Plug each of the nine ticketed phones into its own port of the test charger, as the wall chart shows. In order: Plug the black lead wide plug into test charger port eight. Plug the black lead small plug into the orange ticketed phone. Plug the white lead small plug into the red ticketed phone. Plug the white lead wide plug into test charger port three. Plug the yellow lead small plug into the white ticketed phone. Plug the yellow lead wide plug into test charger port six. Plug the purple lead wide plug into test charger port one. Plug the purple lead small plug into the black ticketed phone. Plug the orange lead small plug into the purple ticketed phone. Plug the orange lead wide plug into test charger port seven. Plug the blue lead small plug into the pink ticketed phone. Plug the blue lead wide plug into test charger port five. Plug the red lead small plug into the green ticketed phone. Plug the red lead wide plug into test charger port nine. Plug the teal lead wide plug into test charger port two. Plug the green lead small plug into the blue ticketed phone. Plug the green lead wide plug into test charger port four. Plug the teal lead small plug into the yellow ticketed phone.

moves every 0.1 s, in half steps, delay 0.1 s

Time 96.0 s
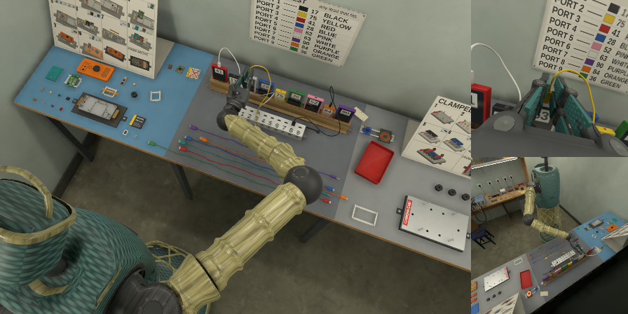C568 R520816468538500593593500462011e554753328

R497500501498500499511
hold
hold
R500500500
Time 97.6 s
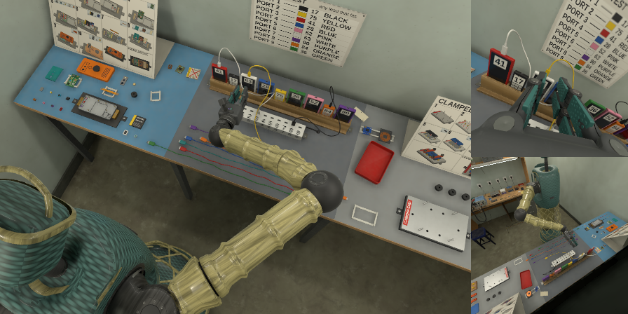C568 R512813443536521591593479469023e563734318

R509504428453488483500e503398472
R534510441454484484500e501398467
R558514451454482484500e499402462
R577518458453480486500
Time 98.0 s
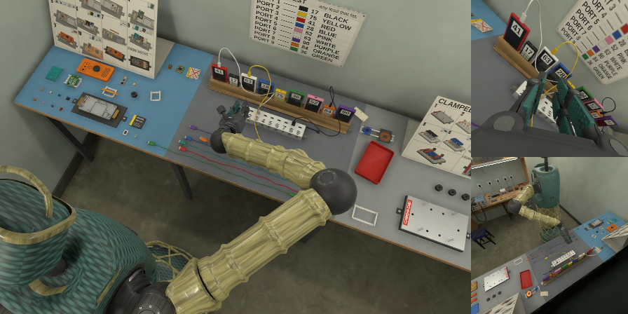C568 R514813425532548582589456491023e564713311

R584522461453478488539
R584522461454476488500
R585520460454474488500
R587520461455472491500
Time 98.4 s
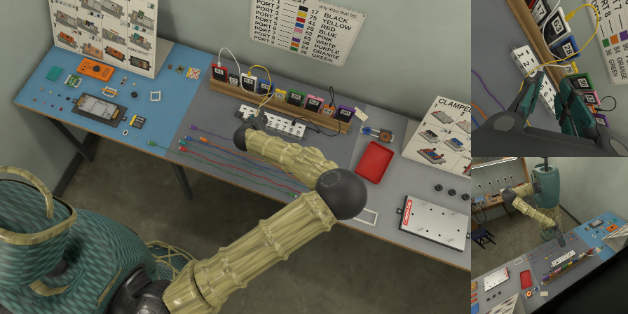C568 R529818417526568569584449518031e562694305

R583518463459474493500
R568512471467478495500e391412571
R550508480475484496500e387434578
R542508483479486498500e374450591
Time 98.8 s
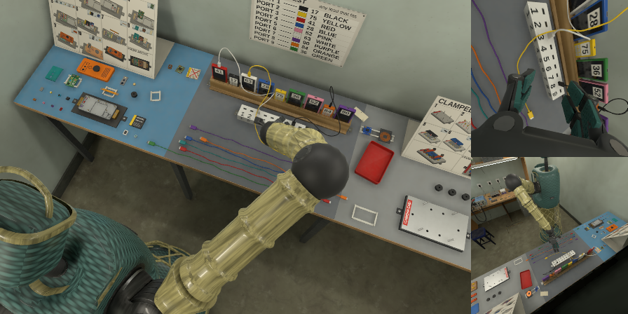C568 R549823408518585549573455552062e545674313

R540508482480486499500e361468603
R542512483479482498500e362492606
R542520478474478498500e380520601
R543528472471476499500
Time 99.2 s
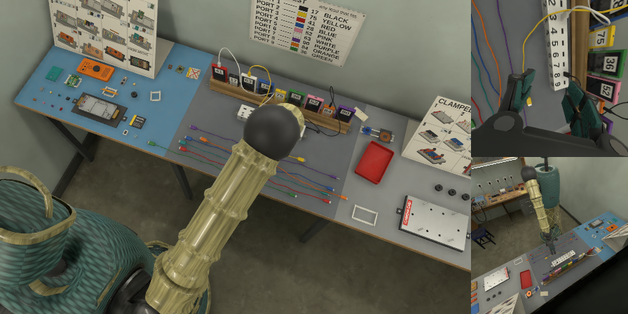C568 R558825404513592538565463567062e519667332

R543540468469472500500
R539554462465468503500
R534556463466468505500
R527552469470472507500
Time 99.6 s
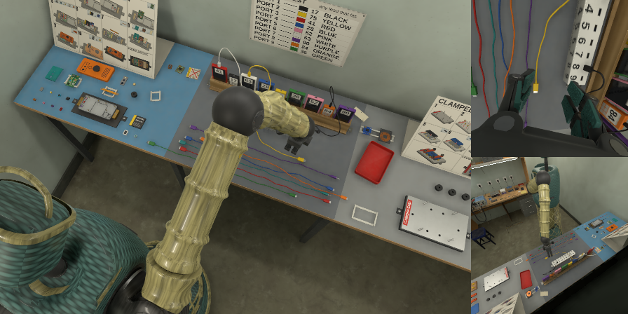C568 R568833397506598517548482586062e505679348

R519540476479478505500
R511524483487486503500
R504510491493494501500
hold
